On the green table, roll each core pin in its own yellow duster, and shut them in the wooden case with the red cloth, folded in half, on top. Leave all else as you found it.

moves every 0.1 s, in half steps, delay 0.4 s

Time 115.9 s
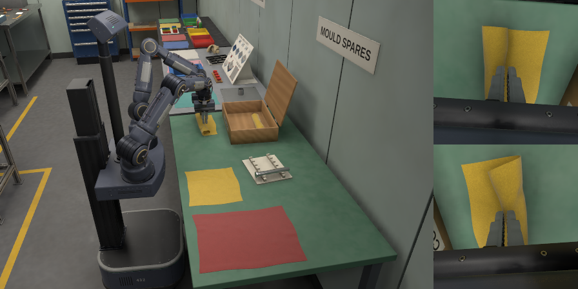C531 R477731692500600500401500485004e446649624 L471731721500600500599500515004e405631718

R500510498 L500510498
R504506499 L504508499
R512506500 L510508501
R520506501 L518508501
R524506501 L522508501
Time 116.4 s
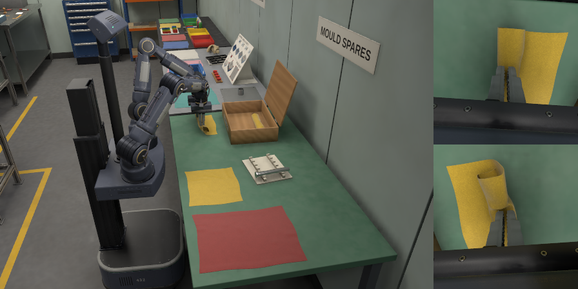C531 R473734692500600500401500485004e445648624 L467735720500600500599500515004e403631718

R528506500 L527508502
R528506500 L526508500
R526506500 L522508501
R524506499 L522508501
R520504497 L518508499
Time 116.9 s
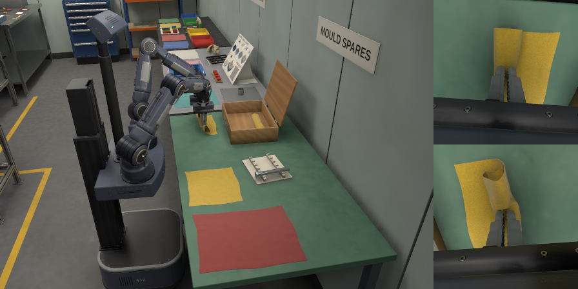C531 R477734692500600500401500485004e447650625 L470735721501600500599499515004e405632719

R516504498 L514508498
R510504499
L500504498
R499492496 L497492496
R497482496 L495482497
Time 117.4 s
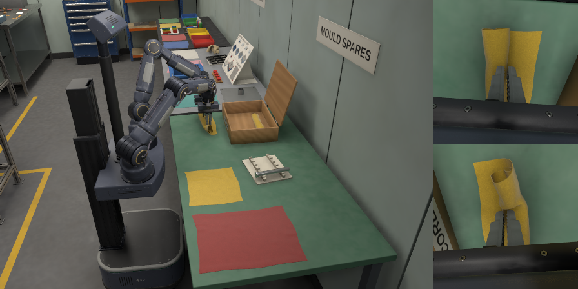C531 R483734693500600500401500485004e450653626 L476735722500600500599500515004e410634721

R489476496 L487476496
R477480495 L477480495
R471492494 L473494494
R473506494 L475506494
R483516494 L483516496
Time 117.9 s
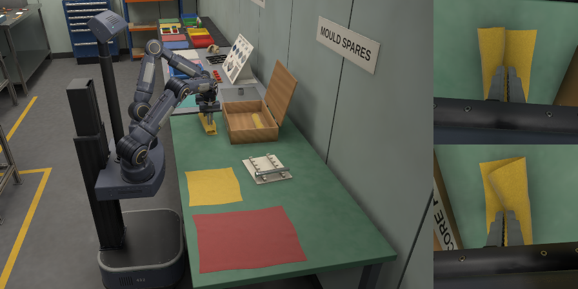C531 R484732693500600500401500485004e450653626 L477733722500600500599500515004e409633720

R492520497 L492520499
R498518498 L498518498
R500510498 L500510498
R506504497 L504506499
R512504500 L510506501
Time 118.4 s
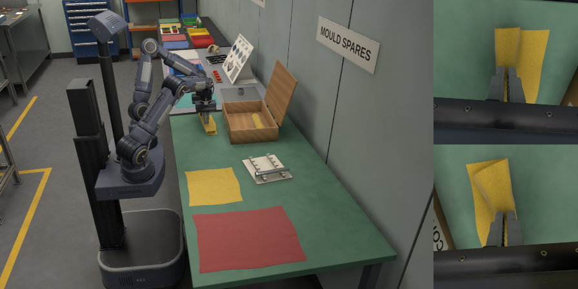C531 R479733692500600500401500485004e448650625 L472734721500600500599500515004e407632719

R520504501 L518506501
R526504500 L520506501
R528506500 L524506501
R528504498 L524506501
R526504498 L524506501
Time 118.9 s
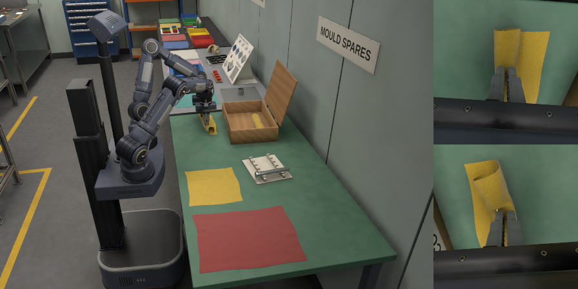C531 R481734693500600500401500485004e449652626 L474735722501600500599499515004e409633720

R526504500 L522508501
R522504499 L518508499
R516504498 L514508498
R510506497
hold
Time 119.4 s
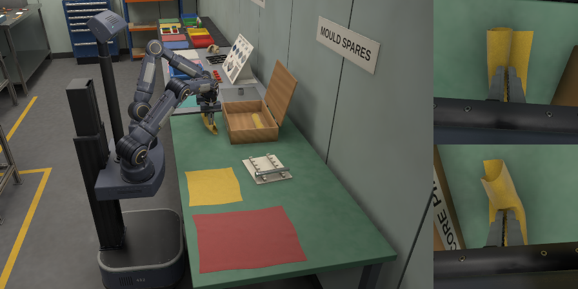C531 R487734694500600500401500484004e452656627 L480735723500600500599500515004e414635721

hold
hold
R501494494 L497494496
R499482494 L495482497
R489476496 L487478496
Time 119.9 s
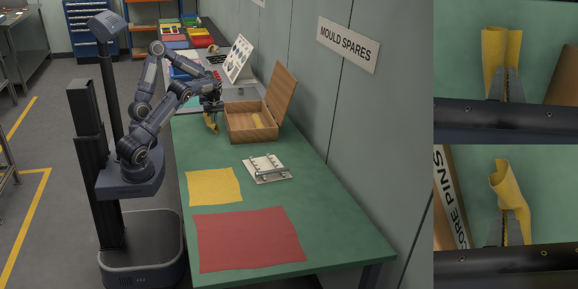C531 R490734695500600500401500485004e453658628 L483735723500600500599500515004e415636722

R475478498 L477480495
R471494496 L473494494
R473506496 L475506494
R481518497 L483516496
R492520497 L492520497
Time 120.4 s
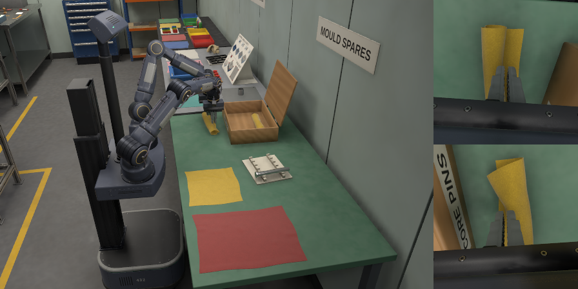C531 R488731694500600500401500485004e451655627 L481731723500600500599500515004e412634720

R498516498 L498518498
R500510498 L500510498
R504504499 L504508499
R512504500 L510508501
R520504501 L518508501
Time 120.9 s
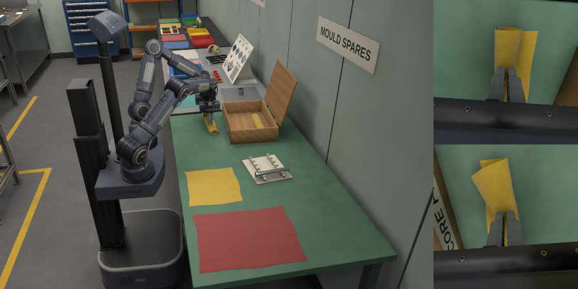C531 R485734694500600500401500485004e450654626 L477734722500600500599500515004e411634720

R524504501 L522508501
R526506500 L524508501e522516515
R526506500 L524508501e522516513
R524506499 L524508501
R524506499 L524508499
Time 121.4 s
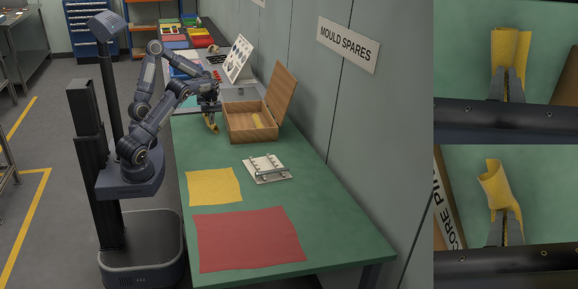C531 R488734695500600500401500484004e452657628 L481734723500600500599500515004e414635721

R520506497 L520508499
R516506498 L512506498
L506504497
R503504495 L500500498
R499494494 L498486498
